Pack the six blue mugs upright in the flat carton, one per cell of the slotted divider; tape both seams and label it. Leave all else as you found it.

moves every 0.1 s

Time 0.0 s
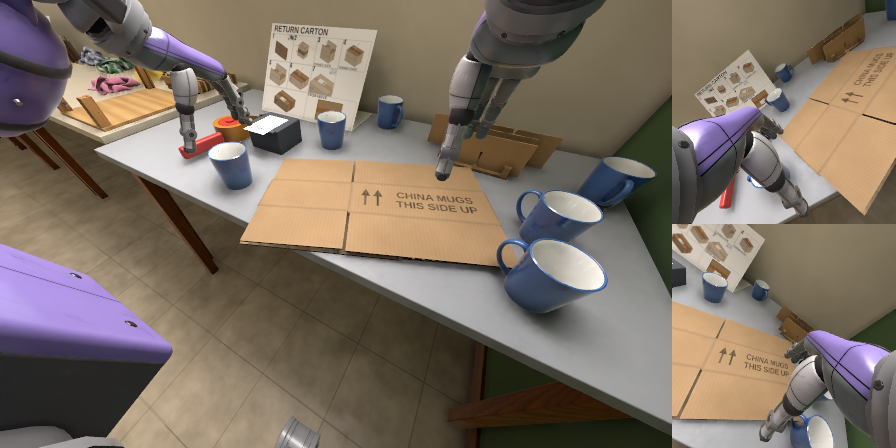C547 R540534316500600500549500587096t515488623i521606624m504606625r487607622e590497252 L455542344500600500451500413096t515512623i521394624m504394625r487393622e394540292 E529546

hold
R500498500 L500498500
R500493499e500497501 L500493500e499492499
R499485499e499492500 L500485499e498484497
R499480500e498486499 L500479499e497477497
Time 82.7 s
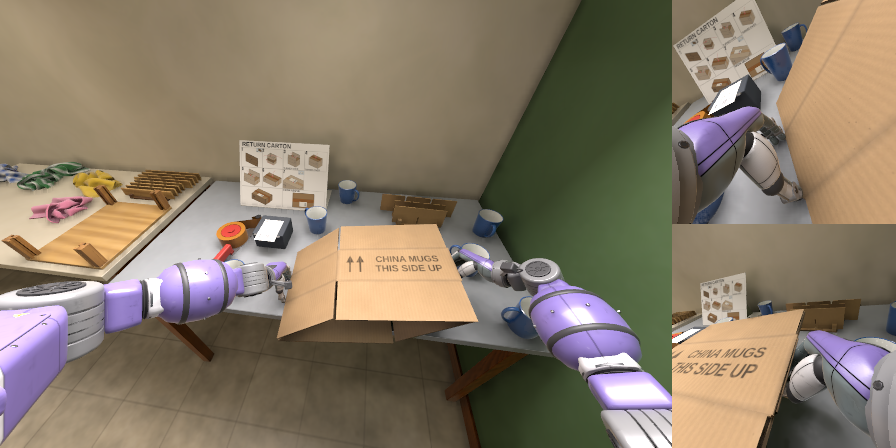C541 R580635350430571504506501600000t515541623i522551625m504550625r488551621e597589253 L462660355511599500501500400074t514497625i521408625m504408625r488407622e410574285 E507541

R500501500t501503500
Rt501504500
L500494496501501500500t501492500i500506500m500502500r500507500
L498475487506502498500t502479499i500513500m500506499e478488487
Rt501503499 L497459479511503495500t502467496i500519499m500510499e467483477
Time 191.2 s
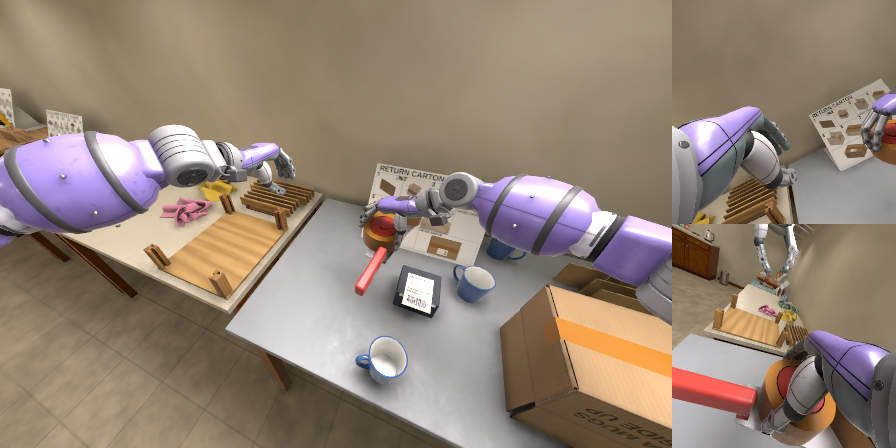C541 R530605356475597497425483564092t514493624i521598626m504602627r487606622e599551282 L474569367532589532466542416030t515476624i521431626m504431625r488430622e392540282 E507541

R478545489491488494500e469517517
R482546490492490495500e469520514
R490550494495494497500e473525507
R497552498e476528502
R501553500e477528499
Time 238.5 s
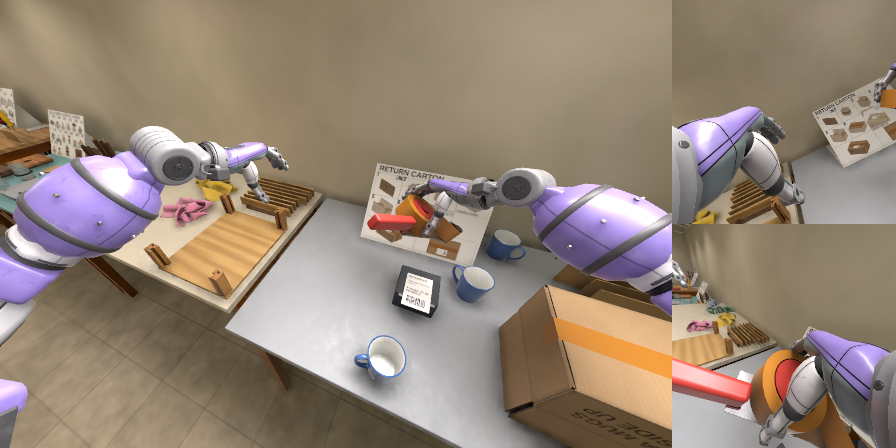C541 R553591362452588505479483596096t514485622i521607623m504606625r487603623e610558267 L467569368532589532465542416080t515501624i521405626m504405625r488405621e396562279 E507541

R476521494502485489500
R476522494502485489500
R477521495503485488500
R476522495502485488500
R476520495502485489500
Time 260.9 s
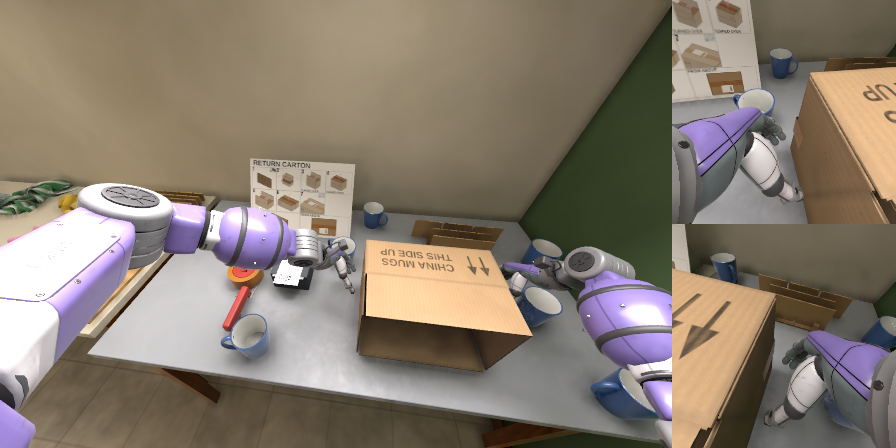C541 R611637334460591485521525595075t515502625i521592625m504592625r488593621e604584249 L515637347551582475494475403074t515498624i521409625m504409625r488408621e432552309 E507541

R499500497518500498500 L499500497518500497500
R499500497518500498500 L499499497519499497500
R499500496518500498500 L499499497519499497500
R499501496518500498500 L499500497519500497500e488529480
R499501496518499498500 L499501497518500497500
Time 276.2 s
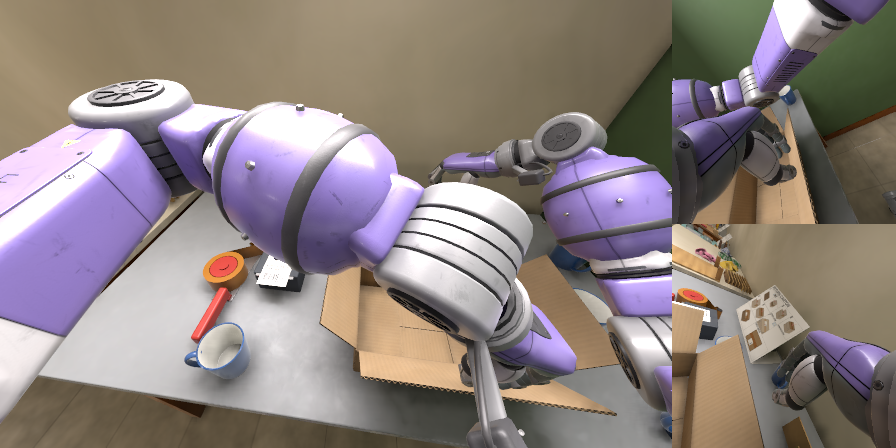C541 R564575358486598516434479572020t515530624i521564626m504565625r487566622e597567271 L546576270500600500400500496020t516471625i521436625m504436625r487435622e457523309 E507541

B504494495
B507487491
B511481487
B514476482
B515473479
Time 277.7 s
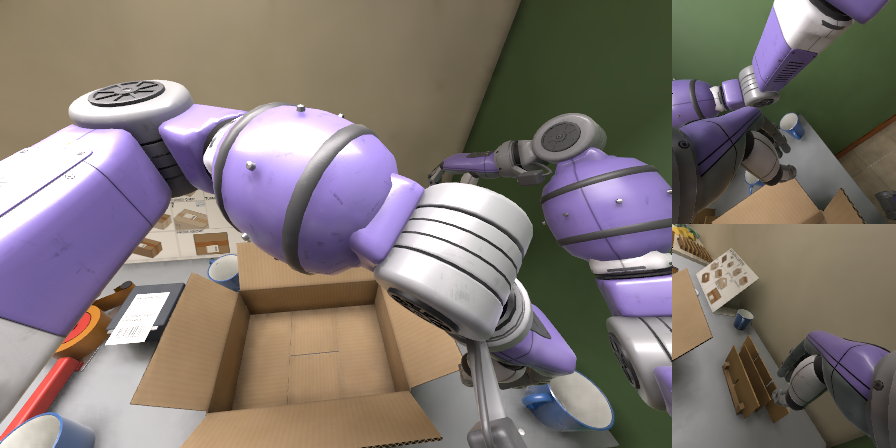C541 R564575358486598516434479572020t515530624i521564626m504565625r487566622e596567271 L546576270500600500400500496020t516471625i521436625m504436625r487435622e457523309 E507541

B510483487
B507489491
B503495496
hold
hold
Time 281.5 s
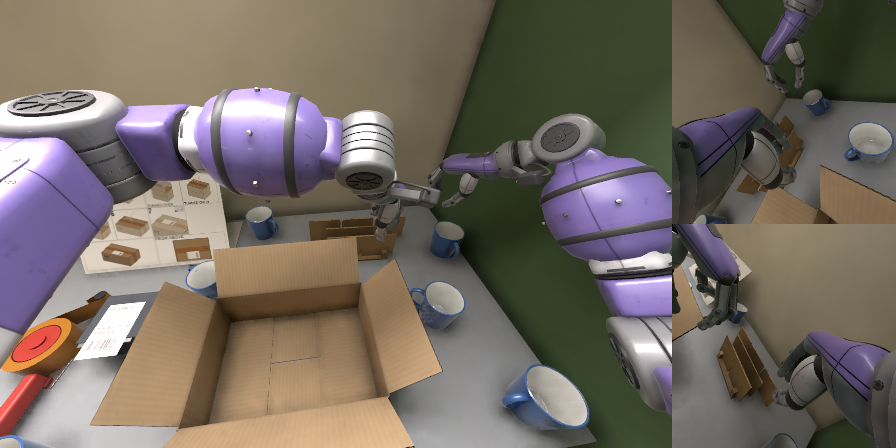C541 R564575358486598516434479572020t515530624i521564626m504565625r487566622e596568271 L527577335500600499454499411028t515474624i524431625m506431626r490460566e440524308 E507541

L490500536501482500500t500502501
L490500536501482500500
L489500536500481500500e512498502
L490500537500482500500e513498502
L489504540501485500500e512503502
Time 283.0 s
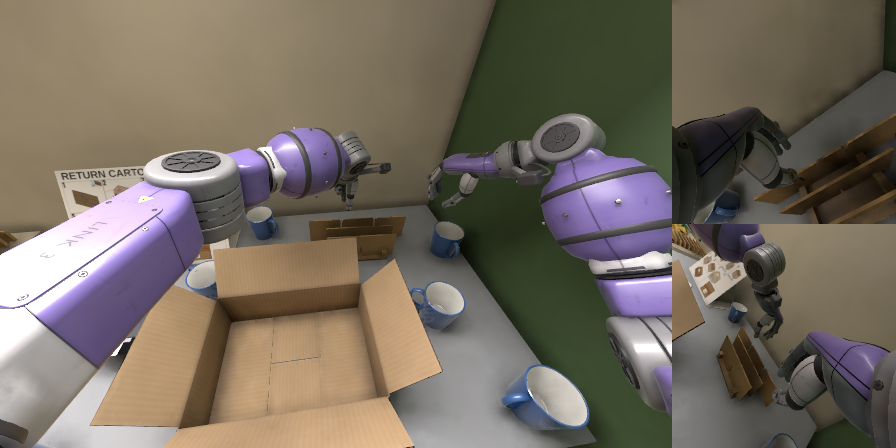C541 R564575358486598516434479572020t515530624i521564626m504565625r487566622e596568271 L513599388500600500508500400030t515475625i524431625m506431626r490460566e462540309 E507541

hold
hold
hold
L504517501e510506499
L508534502e520516496
L508537502e521521495
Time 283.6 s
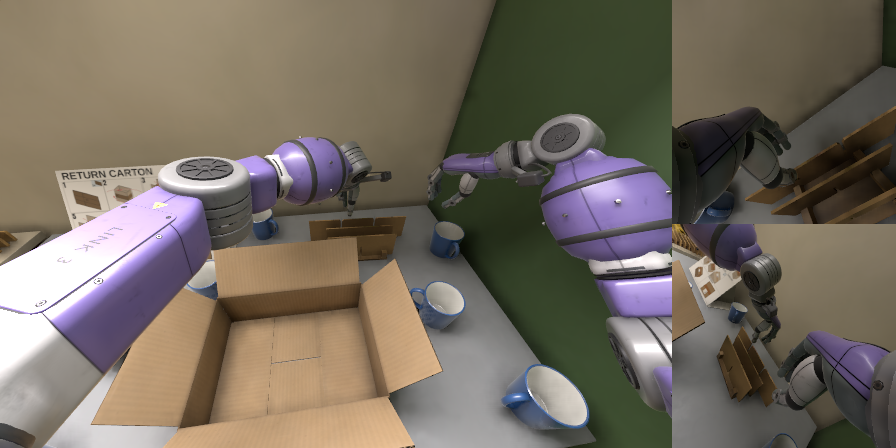C541 R564575358486598516434479572020t515530624i521564626m504565625r487566622e597568271 L514606388500600500508500400030t515475625i524431625m506431626r490460566e466543308 E507541

L505532502
L502527501
L501522500
L500512500
hold
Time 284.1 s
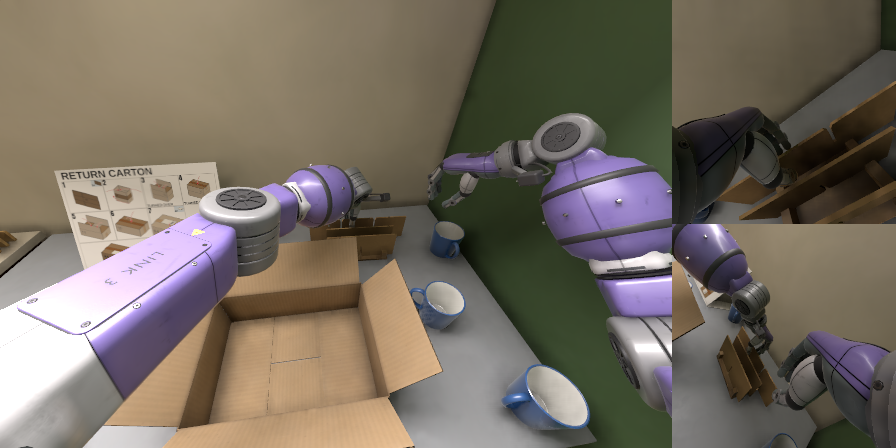C541 R564575358486598516434479572020t515530624i521564626m504565625r487566622e596567271 L516618388500600500507500400030t515475625i524431625m506431626r490460566e473551305 E507541

hold
hold
Lt500494500i500505500m500506500
hold
Lt500494500i500505500m500506500
Lt500495500i500505500m500506500
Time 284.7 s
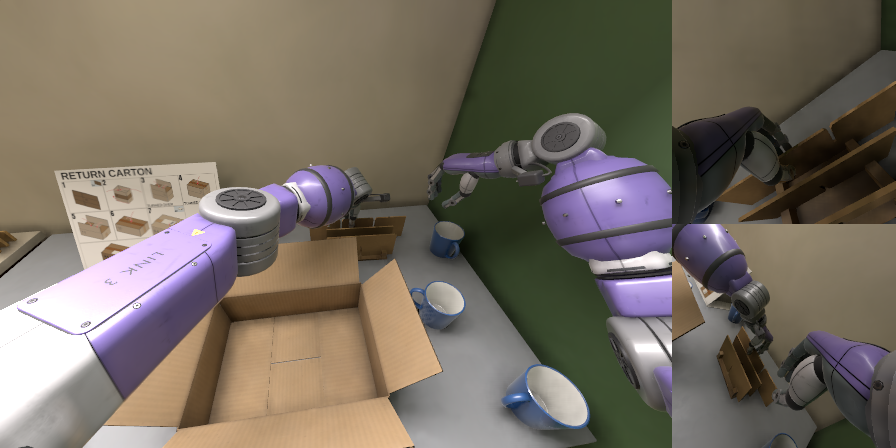C541 R564575358486598516434479572020t515530624i521564626m504565625r487566622e596567271 L515618388500600500508500400019t515470625i524436626m506437626r490460566e473551305 E507541

Lt500495500i500505500m501506500
Lt500495500i500506500m501506500
Lt500495500i500506500m500506500
Lt500495500i500506500m500506500
Lt500495500i500506500m500505500
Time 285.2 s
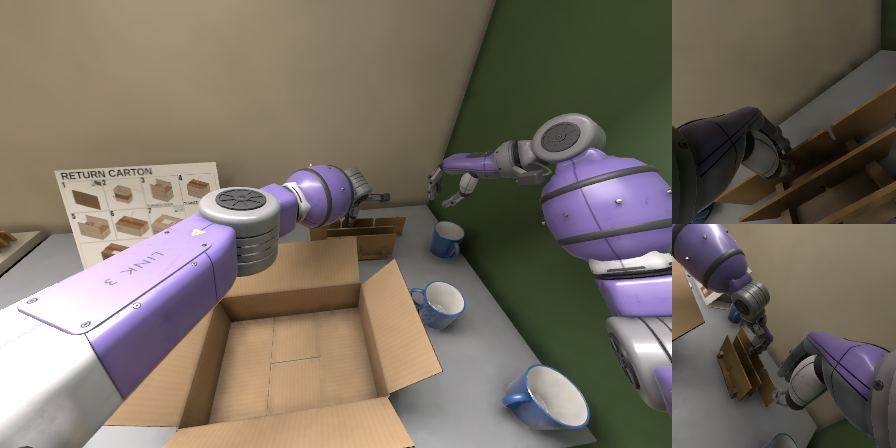C541 R564575358486598516434479572020t515530624i521564626m504565625r487566622e596567271 L515618388500600500508500400003t515463625i524444626m506446626r490460566e473551305 E507541

Lt500498499i500502499m500502499
L500501500t500493497i499502498m499504497r500500499
Lt501487495i499504498m499506496r500500497
Lt501485494i499505498m499507496
Li499506498r500500497
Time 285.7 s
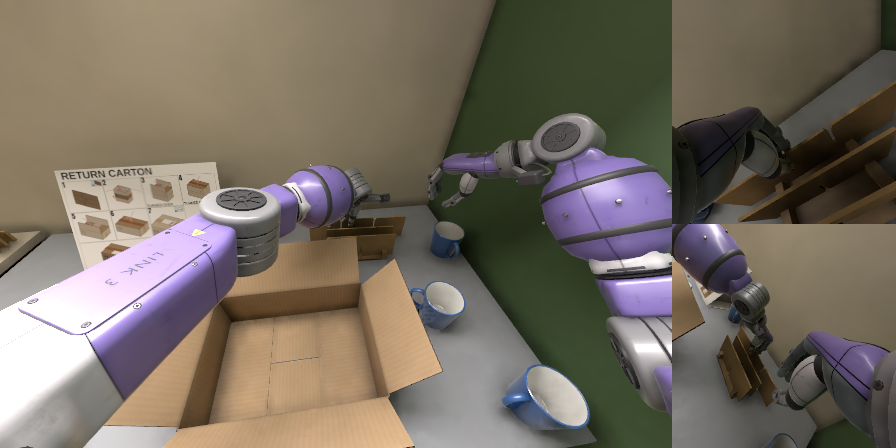C541 R564575358486598516434479572020t515530624i521564626m504565625r487566622e596568271 L515619388500600500507500400000t515461624i524446625m506447625r490460564e473551305 E507541

Lt501487495r500500497
hold
Lr500500497
hold
Lr500499497
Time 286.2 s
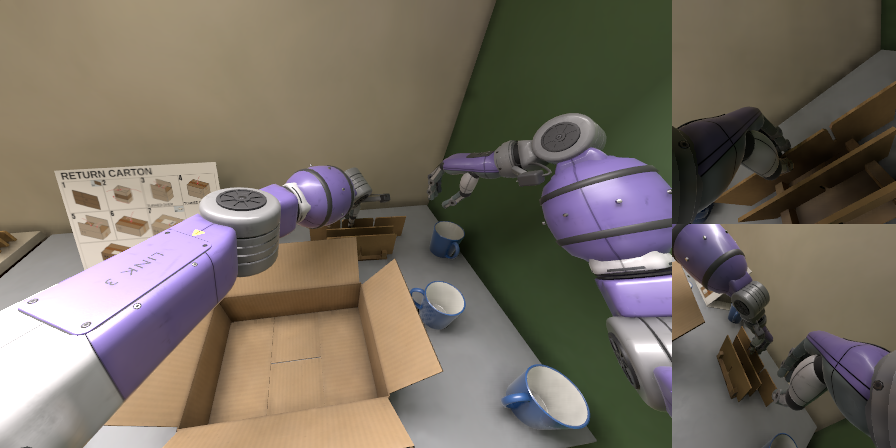C541 R564575358486598516434479572020t515530624i521564626m504565625r487566622e597567271 L515619388500600500507500400000t515461624i524447625m506447625r490460559e473551305 E507541

hold
hold
Lm500508496r500499498
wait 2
L500488500
L500475500
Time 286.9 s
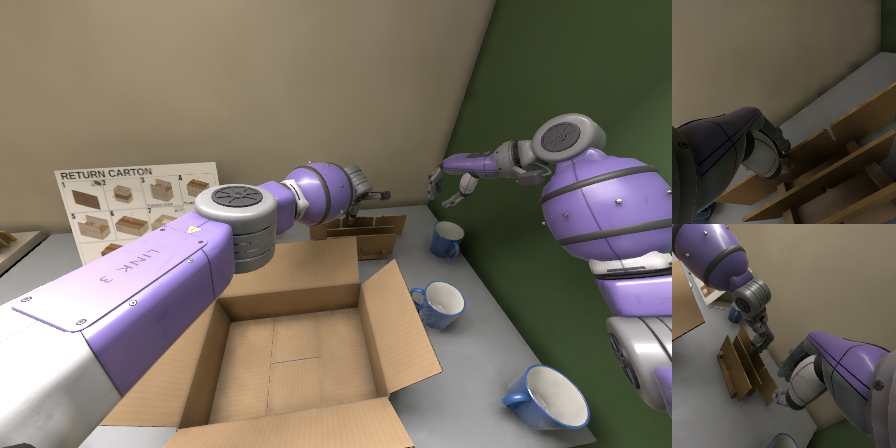C541 R564575358486598516434479572020t515530624i521564626m504565625r487566622e596568271 L515615388500600500507500400000t515461624i524447625m507447625r490458556e472550306 E507541

L500466500
L500463500
L500457500e490474506
L500453500e492471505
L500450500
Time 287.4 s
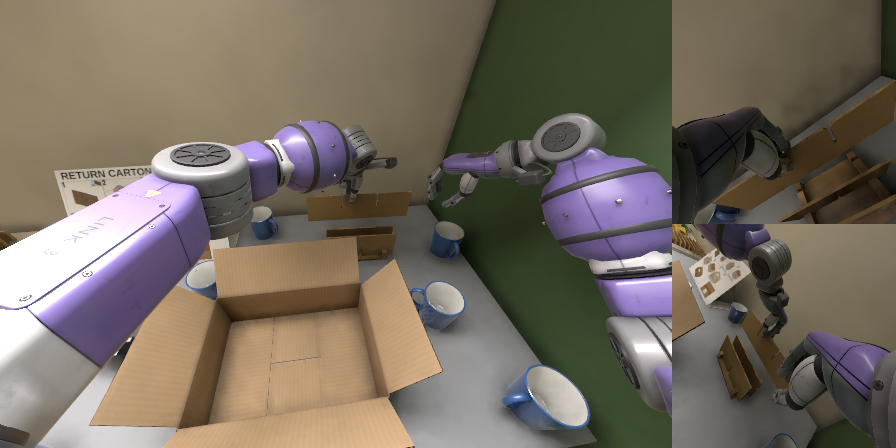C541 R564575358486598516434479572020t515530624i521564626m504565625r487566622e596567271 L515593388500600500508500400000t515461624i524447625m507447625r490458556e465538309 E507541

L500451500
L500449500
L500451500
L500451500
L500454500
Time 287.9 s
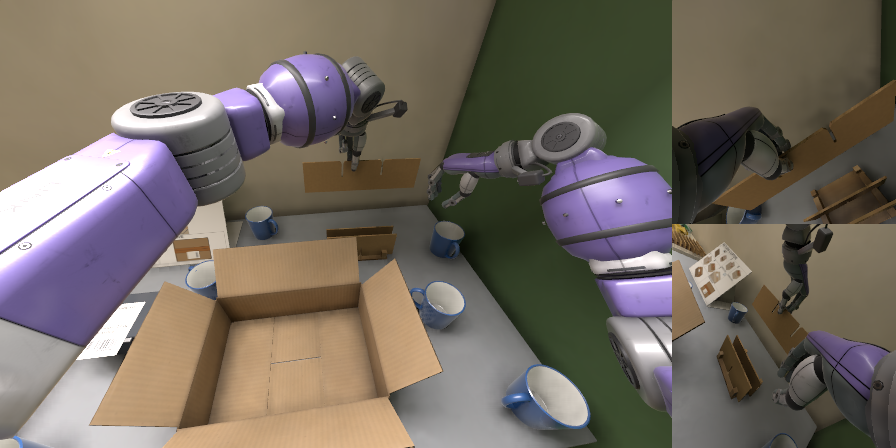C541 R564575358486598516434479572020t515530624i521564626m504565625r487566622e597567271 L515569388500600500508500400000t515461624i524446625m507447625r490458556e465525309 E507541

L500471500
hold
L500500500
hold
hold
Rt500495501i500506501m500502500r501498499
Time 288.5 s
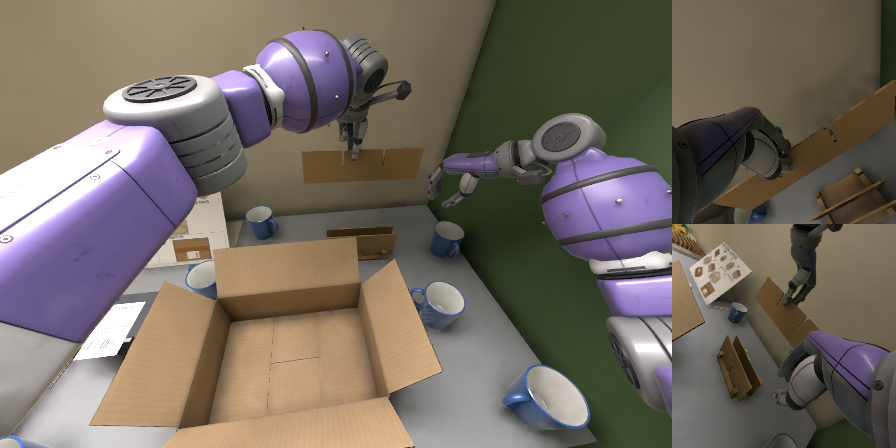C541 R564575358486598516434479572020t515530624i521564626m504565625r487566622e597567271 L515561388500600500508500400000t515461624i524446625m507447625r490458556e466522308 E507541

Rt500483502i501520502m500513502r501488492
Rt500469501i502533500m501527502r502478476
Rt500466498i503533497m502529501r502477457
Rt500474497i502521497m502528498r502487458
Ri501510498
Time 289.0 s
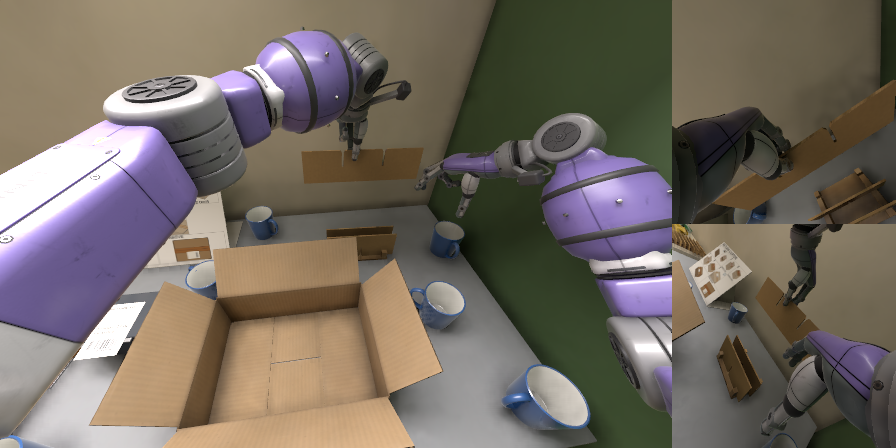C541 R564575358486598516434479572092t515493624i524603625m506597627r490539579e596567271 L515561388500600500508500400000t515461624i524446625m507447625r490458556e466522308 E507541

Rr500501488
Rm500503499
Rt500502501i500497501m500498500r500501497 L497500498e495496501
R497502502499502500500t500508501i500492501m500492500 L484497490500504500500t502487495i499505498r500499500e467493502
R494505504499505499500t500511501i500488501m500488500 L468494481500507500500
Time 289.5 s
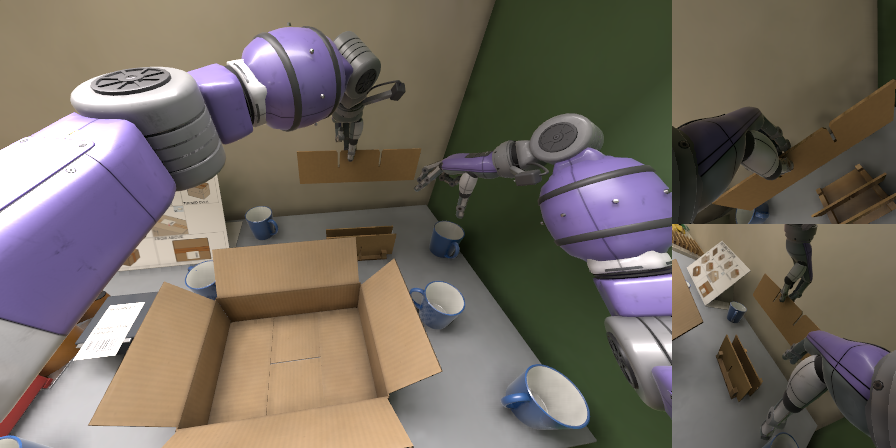C541 R563576359486598515436480574093t515492624i524598627m506600625r490540566e596567271 L511561386500600500504500400000t516461624i524446625m507447625r490457556e460520308 E507541

R491506506499506499500t500513501i500491500m500489500 L457493474500509500500
R491506506498506499500m500488500 L454493471501510499500
R492506506498506499500t500505499i500494499m500488500 L454493470500510499500
R492507507499507499500t500503498i500491499m500488500 L454492470500510499500e439497479
R492507507499507499500t500508500i500490500m500488500 L454492471500510500500
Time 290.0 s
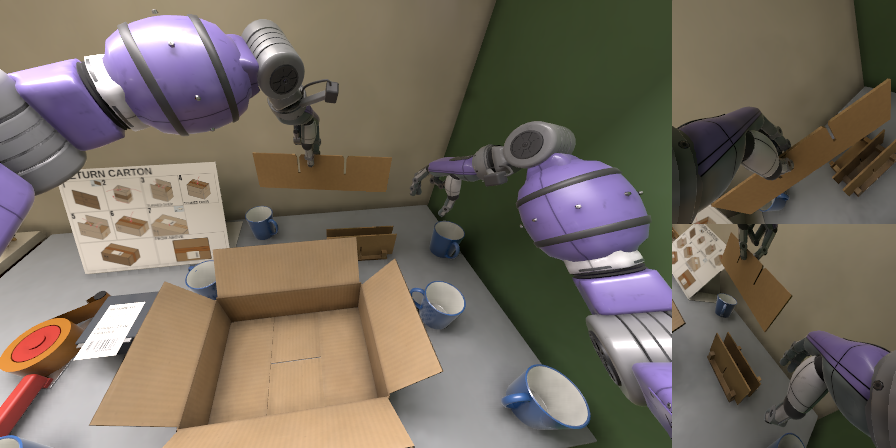C541 R559579362490599514445483582063t515505624i524585625m506581626r490540566e593569273 L487557371501600503486503401000t516461624i524446625m507447625r490457556e425519302 E507541

R492507506498506498500t500511500i500489500m500488500 L454492471500510500500
R492507506498506498500t500511500i500488500m500493500 L453493470499510500500
R492506506499506499500t500510500i500489500m500495500 L454493470499510499500
R492506507499507499500t500510500i500494500m500497500 L453492471500510499500
R492507507498507499500t500501500i500499500 L453492470500510500500
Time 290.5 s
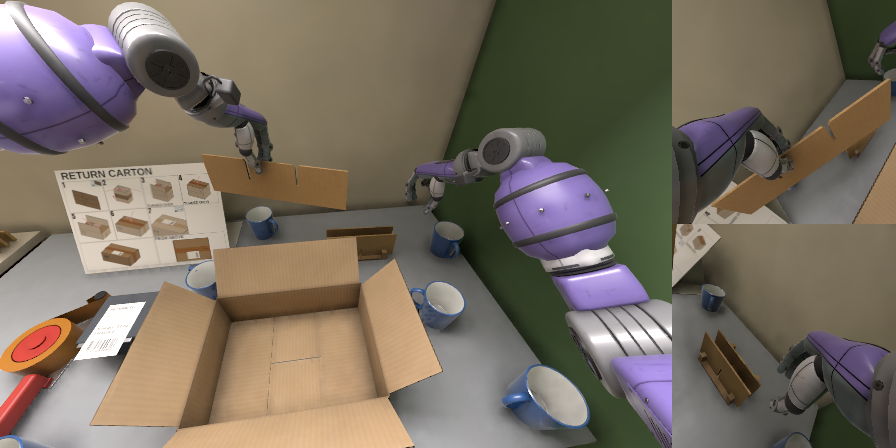C541 R555583366494599511455487588034t515521625i524570626m506570626r490540566e589570275 L462553355502600503469504405000t516461624i524446625m507447625r490457556e399522285 E507541

R492507507498506499500t501511498i499493499m500493498r500500498 L453492470500511500500
R492506506499506499500t500503500i500499500m500499500r500500499 L454492471500511500500
R491506506499507499500t500508498i500496499m500497499 L455493472500510500500
R491508507498507499500t500498501i501502501m500503501r500500501 L455493472500509500500
R484514513497510499500i500502500 L468495480500507500500
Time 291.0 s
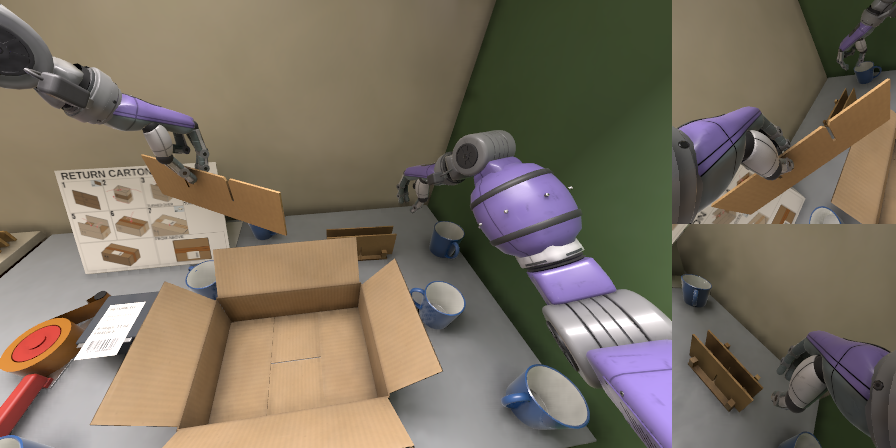C541 R551587369496600509465491593025t515527624i524567625m506567625r490540565e584570278 L440550341503600504453505412000t516461624i524446625m507447625r490457556e383527263 E507541

R476521520495515498500t500497501 L487498492
R470526525494517498500
R469526526495518499500
R478518517497513499500
R490508507499506499500
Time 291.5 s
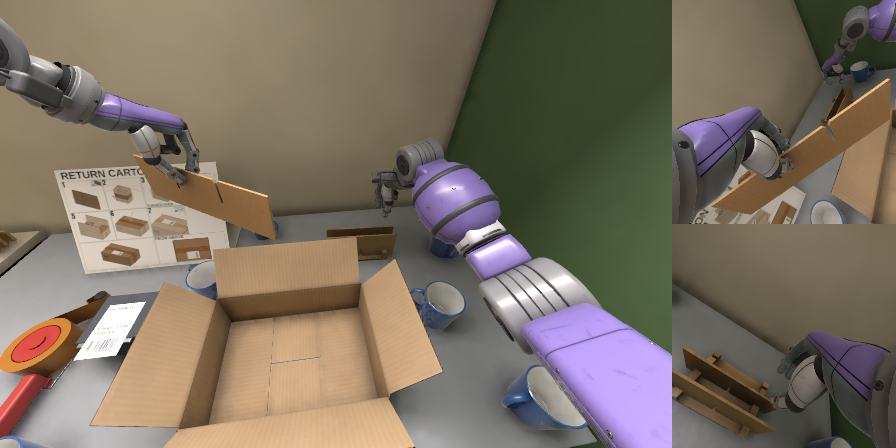C541 R538598380500600500492500600030t515524625i523569625m506569625r490540566e566567287 L437549339503600504451505413000t516461624i524446625m507447625r490457556e382527260 E507541

hold
hold
R500518500
R499534500
R499538500
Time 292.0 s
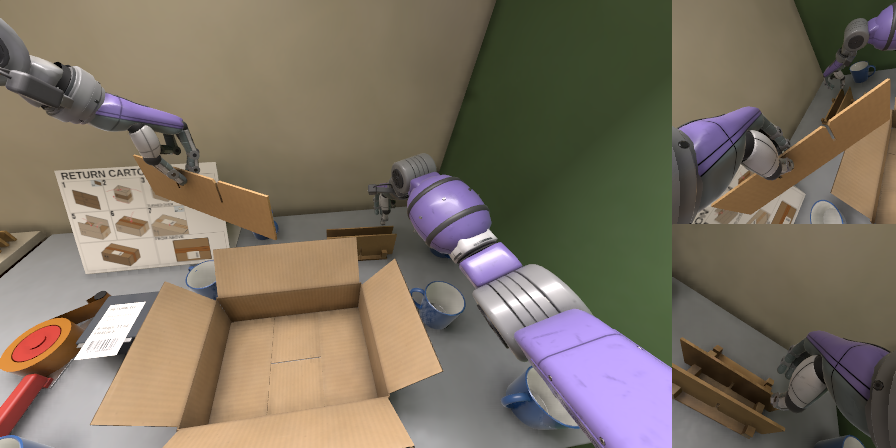C541 R538606380500600500492500600030t515524625i523569625m506569625r490540566e564569286 L437549339503600504451505413000t516461624i524446625m507447625r490457556e382527260 E507541

R500531501 L500499500
R500526500
R500521499
R500513500
R500505500
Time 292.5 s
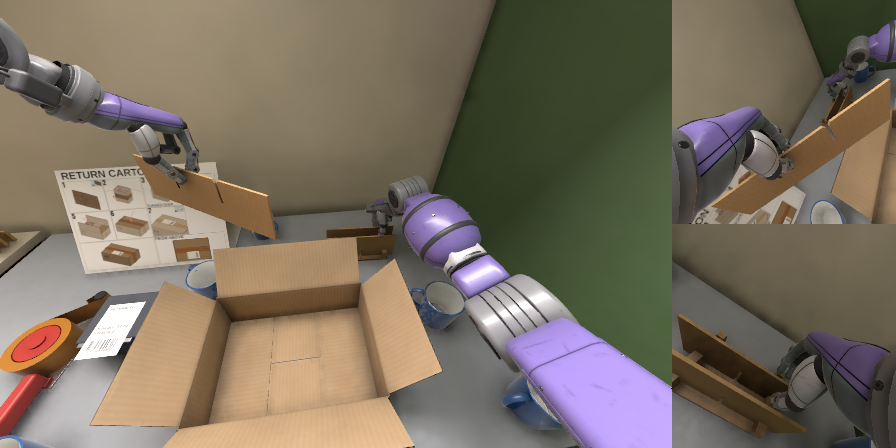C541 R537618380500600500492500600030t515524625i523569625m506569625r490540566e562572285 L437549339503600504451505413000t516461624i524446625m507447625r490457556e382527260 E507541

hold
hold
Rt500504500i500498500m500497500
Rt500506500i500496500m500495500
Rt500506500i500496500m500495500
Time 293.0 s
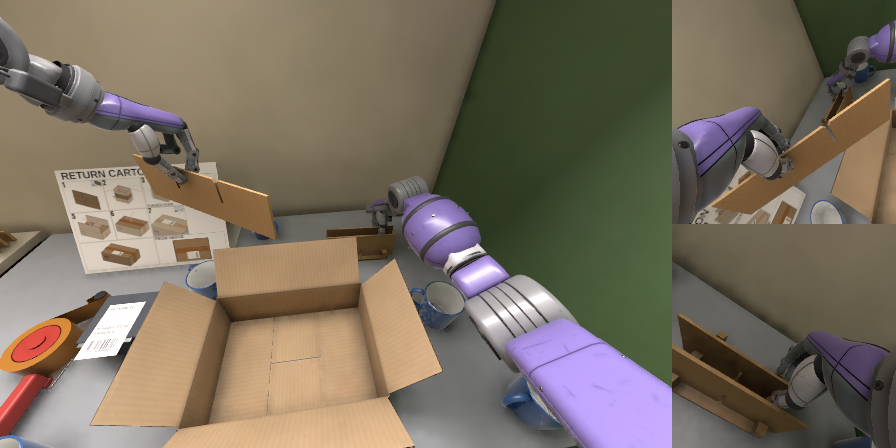C541 R537619380500600500492500600023t515529625i523567625m506566625r490540566e562573285 L437549339503600504451505413000t516461624i524446625m507447625r490457556e382527260 E507541

Rt500505500i500496500m500495500 Lt500488496
Rt500505500i500496500m500495500
Rt500505500i500496500m500495500
Rt500505500i500496500m500495500
Rt500505500i500496500m500494500
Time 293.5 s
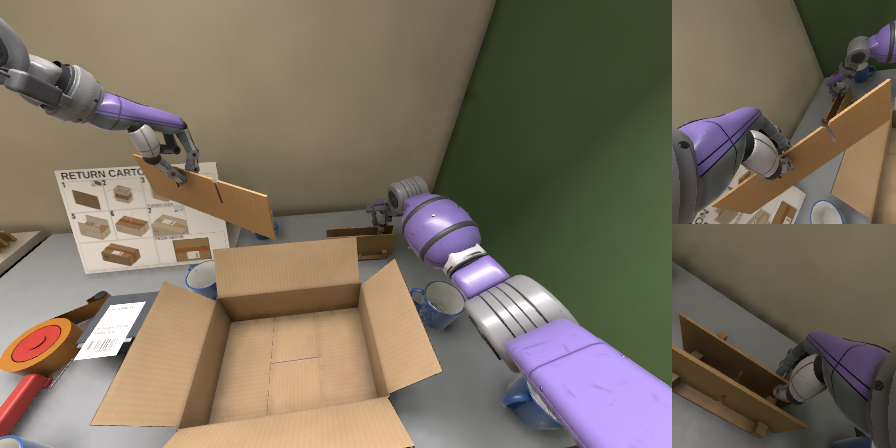C541 R537619380500600500492500600009t516536625i523561625m506558626r490540566e562573285 L437549339503600504451505413000t516461624i524446625m507447625r490457556e382527260 E507541

Rt499505500i500495500m500494500
Rt499505500i500495500m500494500
Rt500501499i500495500m500499499
Rt500500499i500495500
Ri500495500m500500499
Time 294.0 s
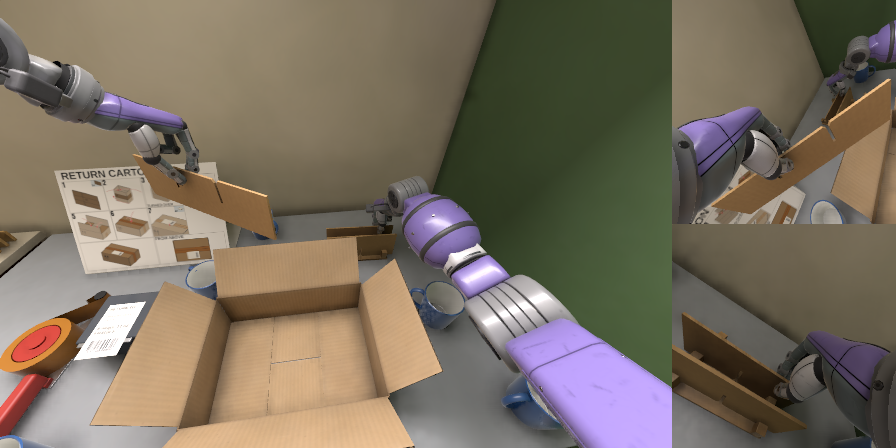C541 R537619380500600500492500600002t515537625i524554626m506555625r490540566e562573285 L437549339503600504451505413000t516461624i524446625m507447625r490457556e382527260 E507541

Rt500508498i500499499m500496499
Rt501515496i499497498m500493498r500500497
Rt502519494i498496497m500492497
Rt502516494i498494497m499492496r500500497
Rr500500497
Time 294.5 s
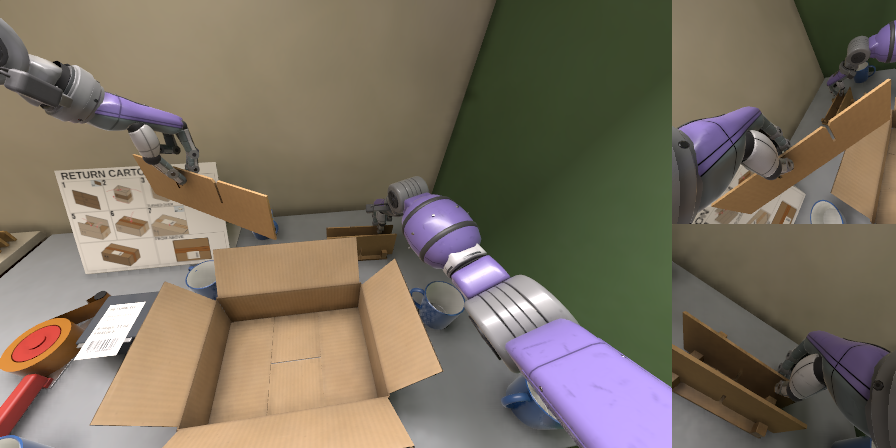C541 R537619380500600500492500600000t515540624i523555625m507554626r490540563e562573285 L437549339503600504451505413000t516461624i524446625m507447625r490457556e382527260 E507541

Rt501515495
Rm499491496r500500497
hold
Rr500501497
hold
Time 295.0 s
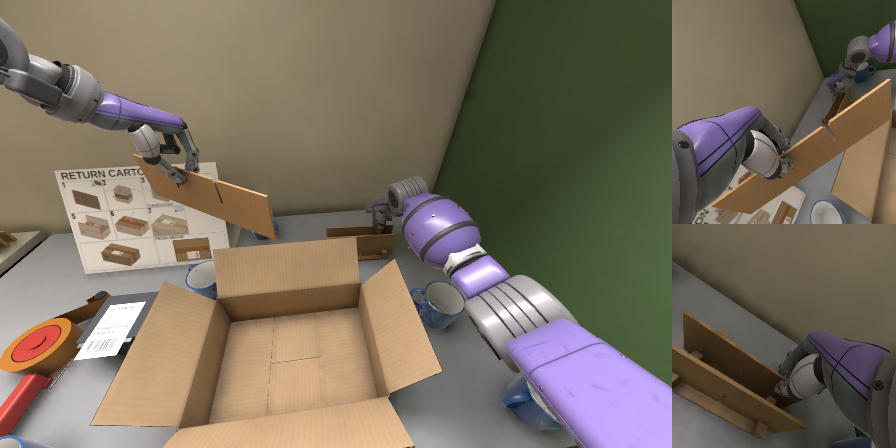C541 R537619380500600500492500600000t515540625i523555625m506554626r490541558e562573285 L437549339503600504451505413000t516461624i524446625m507447625r490457556e382527260 E507541

hold
R500488500m500491495r500501498
R500475500
R500466501
R501464500
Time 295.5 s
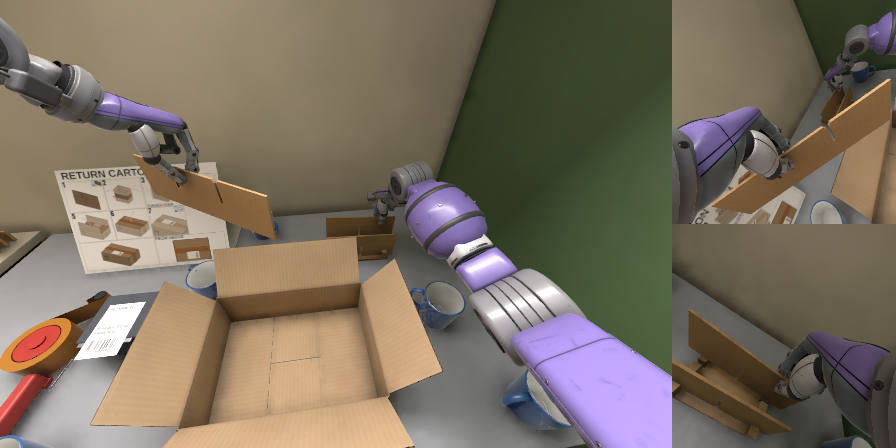C541 R537608380500600500492500600000t515540625i523555625m506554625r490542556e564570286 L437549339503600504451505413000t516461624i524446625m507447625r490457556e382527260 E507541

R500458500
R500453500e506480509
R500451500
R500449500
R500451500
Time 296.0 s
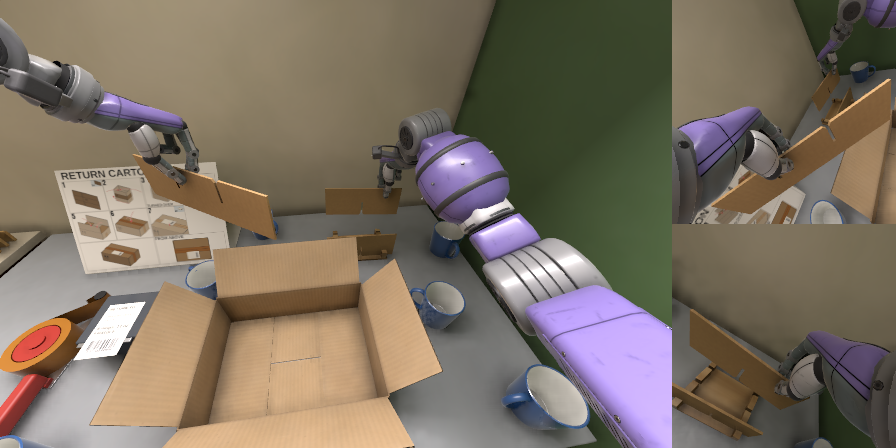C541 R537582380500600500492500600000t515540625i523555625m506554625r490542556e566560290 L437549339503600504451505413000t516461624i524446625m507447625r490457556e382527260 E507541

R500451500
R500450500
R500455500
R500470500
hold
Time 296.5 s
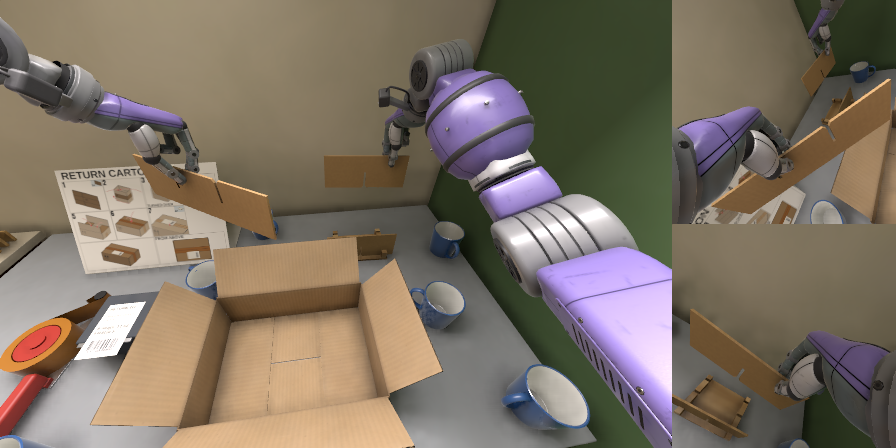C541 R537561380500600500492500600000t515540625i523555625m506554625r490542556e564547294 L437549339503600504451505413000t516461624i524446625m507447625r490457556e382527260 E507541

hold
hold
B499500501
B492500506
B479499516
B465497527
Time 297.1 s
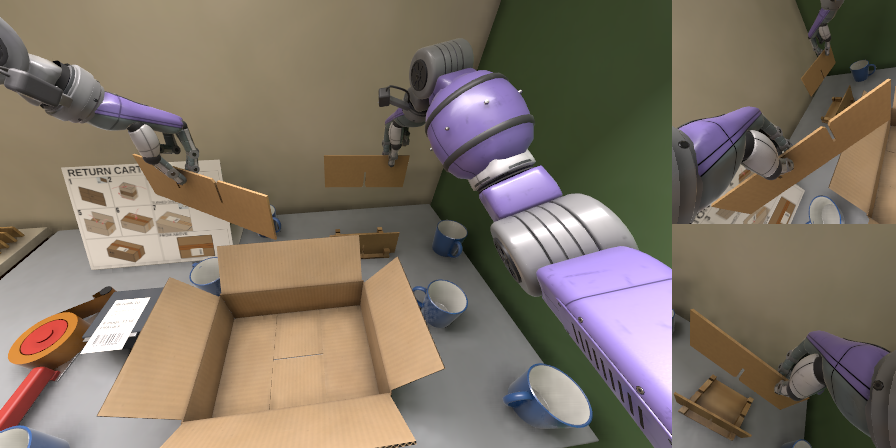C542 R537562380500600499492501600000t515540625i523555625m506554625r490542556e564547292 L437549339503600503451504413000t516461624i524446625m507447625r490457556e382527258 E507541

B452496536
B444495542
B439495546
R500499499 B441494546
B446495542
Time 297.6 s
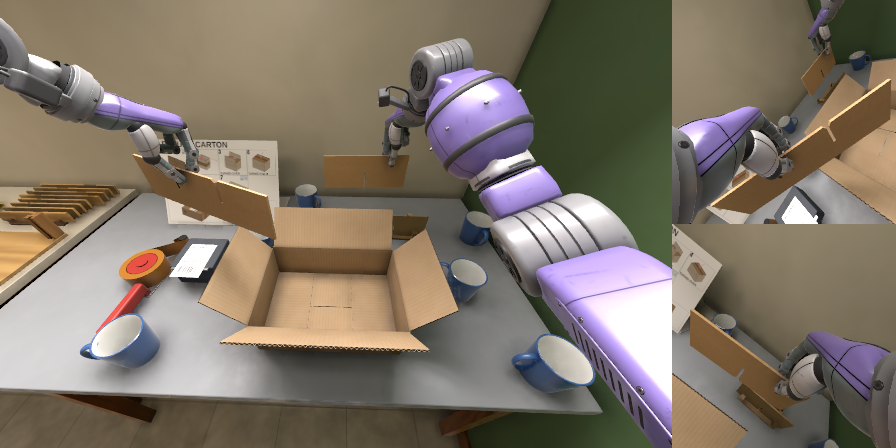C541 R538561380500600500492500600000t515540625i523555625m506554625r490542556e565547295 L437549339503600504451505413000t516461624i524446625m507447625r490457556e382527261 E508541

B454496536
B465497527
B478498517
hold
hold
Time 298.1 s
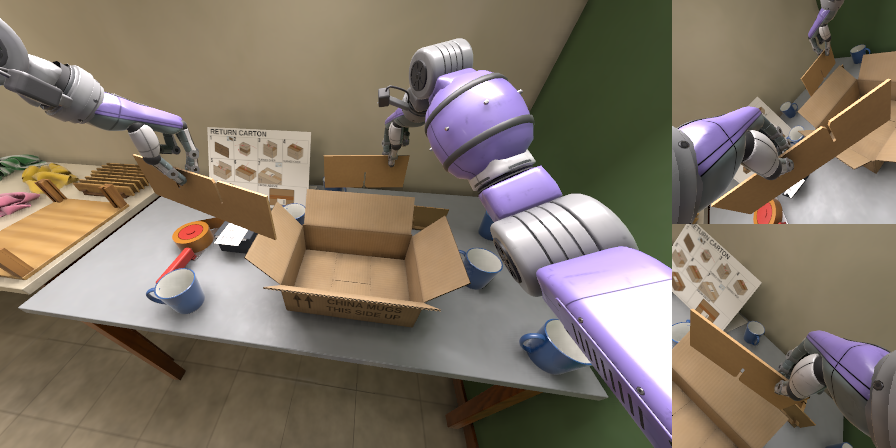C541 R537561380500600500492500600000t515540625i523555625m506554625r490542556e564547295 L437549339503600504451505413000t516461624i524446625m507447625r490457556e382527261 E508541

hold
hold
Rt501514495i499494498m499490495r500501500
hold
hold
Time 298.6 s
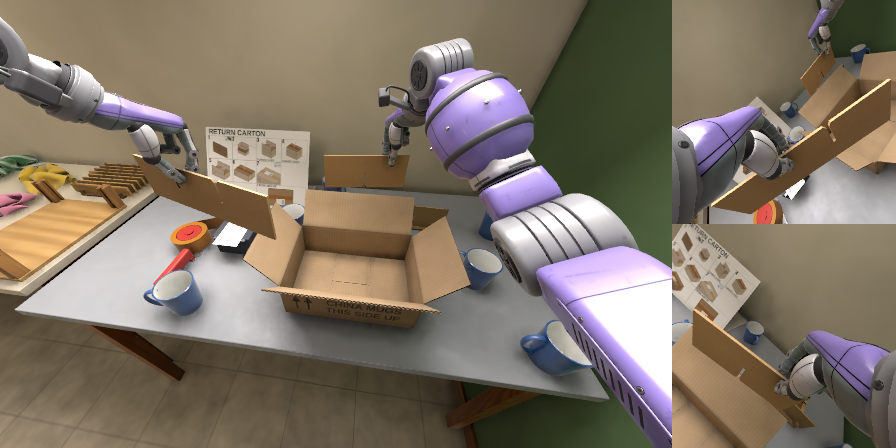C541 R537561380500600500492500600000t515540625i523555625m506553625r490543556e564547294 L437549339503600504451505413000t516461624i524446625m507447625r490457556e382527260 E507541

hold
hold
hold
L520504501500494500500
L541508503500488500500
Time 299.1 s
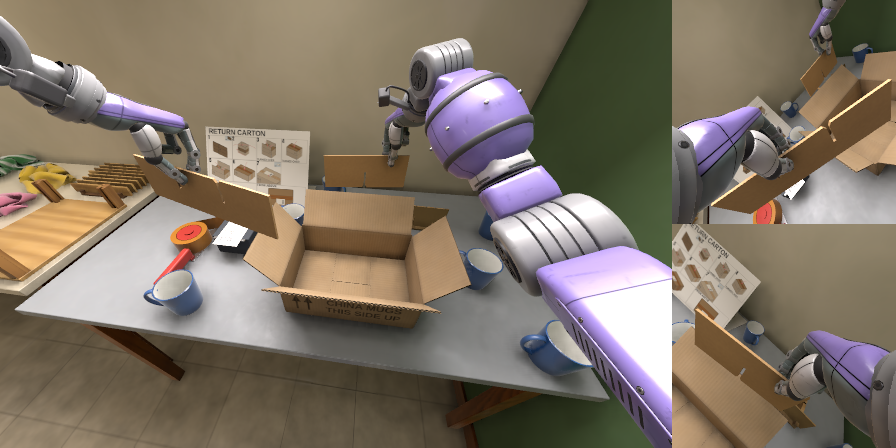C541 R537561380500600500492500600000t515540625i523555625m506553625r490543556e564547294 L438549339503600504452505412000t516461624i524446625m507447625r490457556e383527262 E507541

L551510504500486500500
L550509503500486500500
L550509503500486500500
L549509503500486500500e529490539
L549509503500486500500e534489539
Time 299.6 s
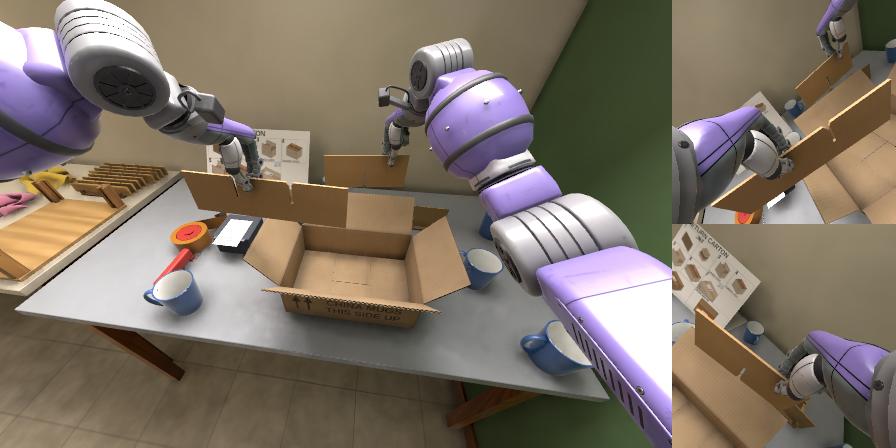C541 R537561380500600500492500600000t515540625i523555625m506553625r490543556e564547294 L466555341502600504478504403000t516461624i524446625m507447625r490457556e395524281 E507541

L550509503501487500500e538490538
L549509503501489499500
L548509503500490499500
Rt499514495 L549509503500489500500
L548509504500490500500
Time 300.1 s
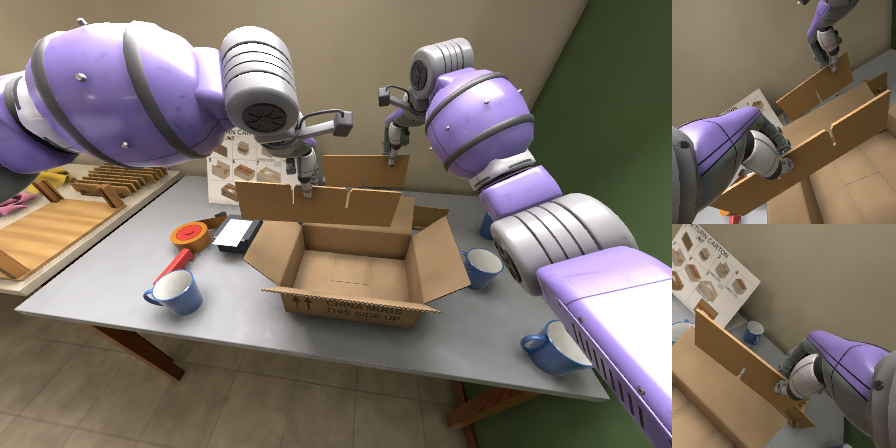C541 R537561380500600500492500600000t515540625i523555625m506553625r490543556e564547294 L493559342501600505500505400000t516461624i524446625m507447625r490457556e418520299 E507541

L545513503500491500500
L538519502500492500500e543504516
L522531501501495500500e524510509
L507543500e507520504
L500550500e500526502
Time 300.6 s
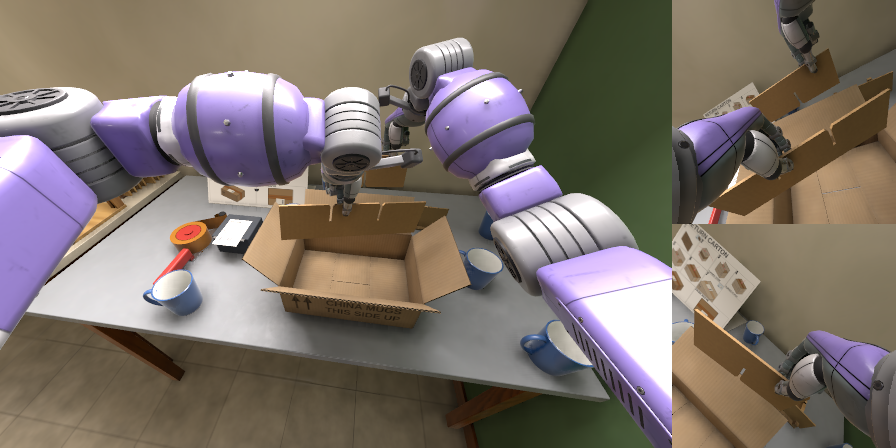C541 R537561380500600500492500600000t515540625i523555625m506553625r490543556e564547294 L508573343500600505511505401000t516461624i524446625m507447625r490457556e436525307 E507541

L499547500e499524501
L500530500
L500509500
hold
hold
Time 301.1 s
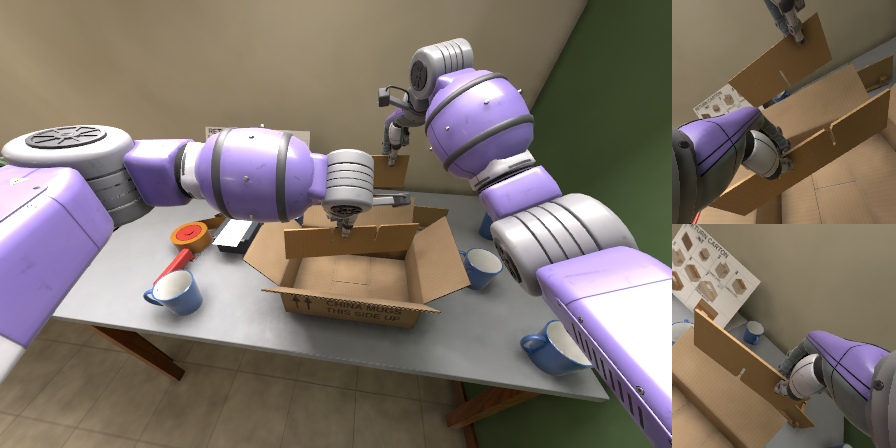C541 R537562380500600500492500600000t515540625i523555625m506553625r490543556e564547294 L508587344500600505511505401000t516461624i524446625m507447625r490457556e436532307 E507541

L499519500502502496500
L499538499503504492500t502487496m498508496
L499544499502504493500e488526495
L499537500502504496500e494519496
L500534500501504499500i499505498m500507496e497518497
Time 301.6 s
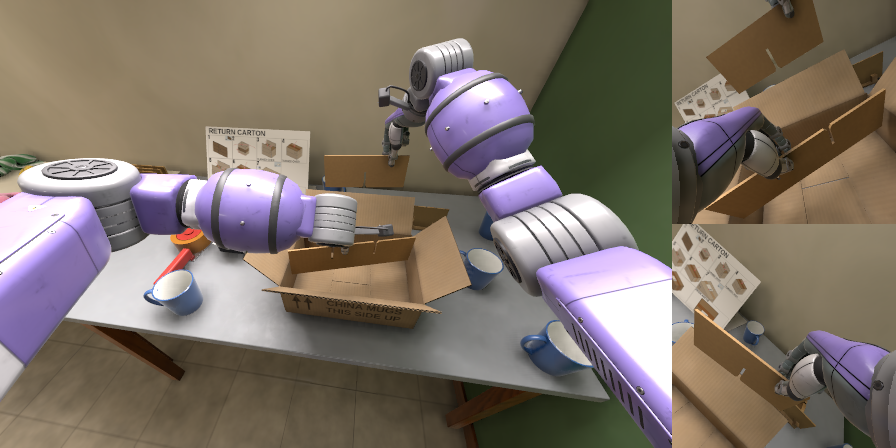C541 R537562380500600500492500600000t515540625i523555625m506553625r490543556e564547294 L509600343509599508507507400000t516461624i524446625m505448625r490457556e432542305 E507541

L500532500500505500500e499516497
L500525501500508500500e496511497
L499518503501512499500e492506496
L499514503500515500500
L500510504500515500500
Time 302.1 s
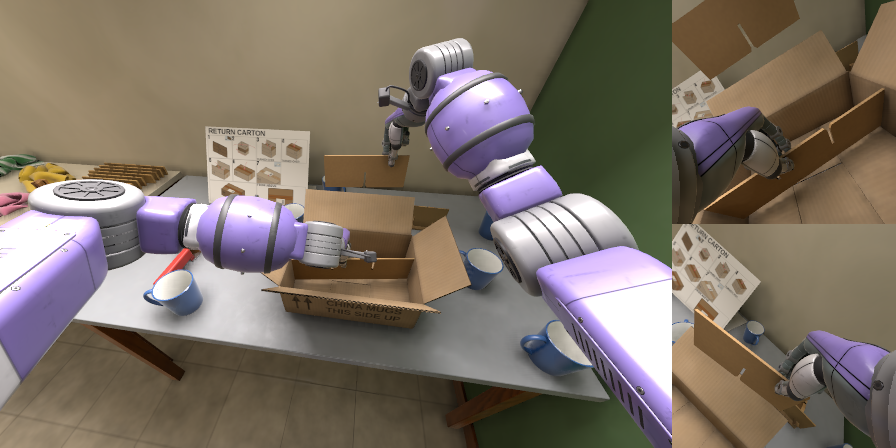C541 R537561380500600500492500600000t515540625i523555625m506553625r490543556e564547294 L508615344510599507488508401000t516461624i524446625m506448625r490457556e429547304 E507541

L500507502500509500500
L500502500500503499500
Lt500487495m500506497
hold
hold
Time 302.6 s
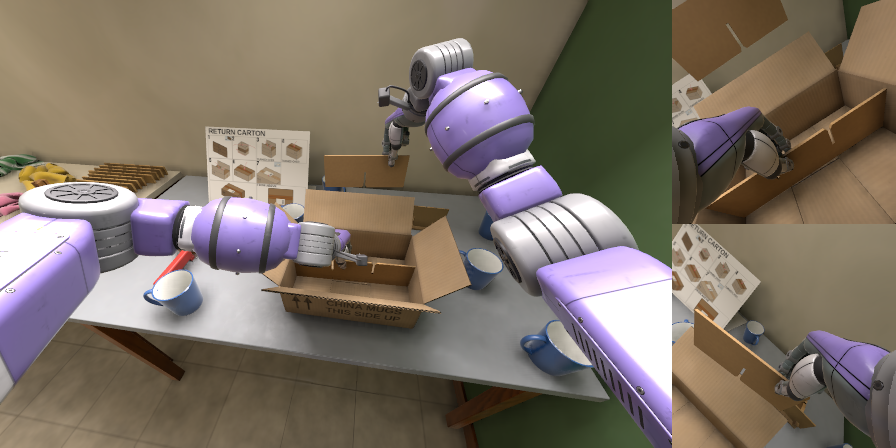C541 R537562380500600500492500600000t515540625i523555625m506553625r490543556e564547294 L508616345511599506480508402000t516461624i524446625m506448625r490457556e427547303 E507541

hold
R503500495500493500500
R505500490500485500500
R507501487500482500500
R506500488500482500500
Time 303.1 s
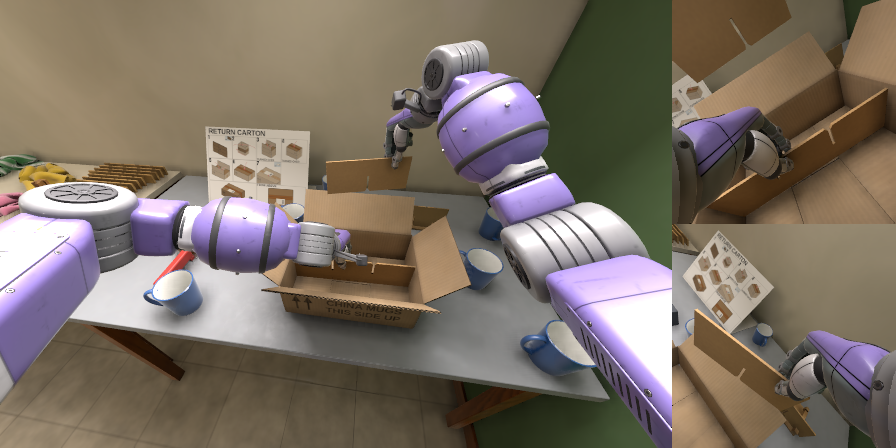C541 R539562377500600500476500597000t515540625i523555625m506553625r490543556e568549293 L508616345512599506480508402000t516461624i524446625m507447625r490457556e427547303 E507541

R506500488500482500500
R506500488500482500500
R506500488500482500500
R506501488499482500500
R506501488499482500500
